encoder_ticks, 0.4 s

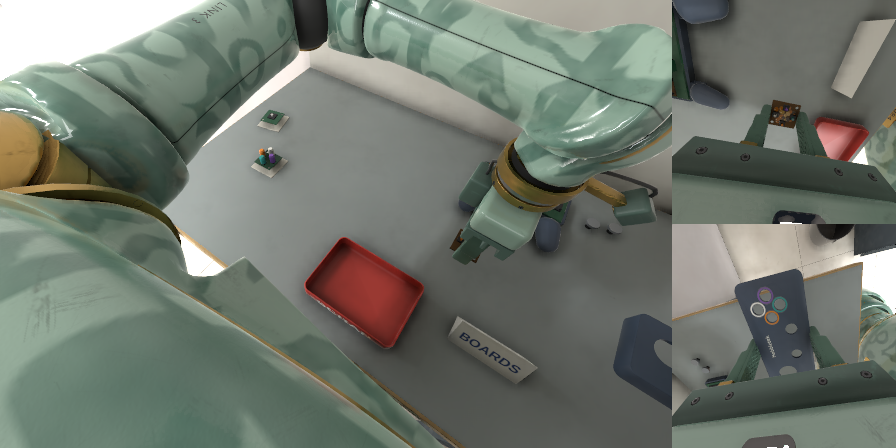R joints 117 54 -95 131 -112 109 -54, 385 -205 106, -1 1 -100, -100 -8 1, 65. L joints 103 19 -89 114 130 -114 49, 401 34 66, 1 3 -100, -99 -11 -1, 36. Torso joints 257. Base. Head 42 58. Camera 151 46 396, 39 35 -85, 67 -74 0
3381,2668,962,3535,769,3286,1434,65,3223,2267,1040,3343,3526,753,2602,36,257,0,0,2048,2531,2711

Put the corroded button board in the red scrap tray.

3383,2667,963,3534,769,3287,1433,55,3254,2296,1011,3551,3534,799,2760,32,257,0,0,2048,2529,2711
